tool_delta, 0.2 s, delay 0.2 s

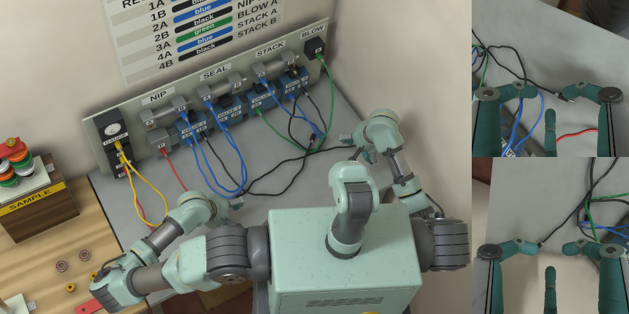R 355 1639 1013, -7 93 35, -38 -35 85, 41, tips 0 -29 132, 24 14 133, -25 14 132. L -34 1690 813, 35 86 37, -2 40 -92, 42, tips 0 29 132, 25 -15 132, -25 -14 133. Base. Camera 1761, -1 86 51, 100 1 0

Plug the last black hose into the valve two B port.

R495500512508496500501t500500500i500500500m500500500 L479495514483461499501t500500500i500500500m500500500 B500500500
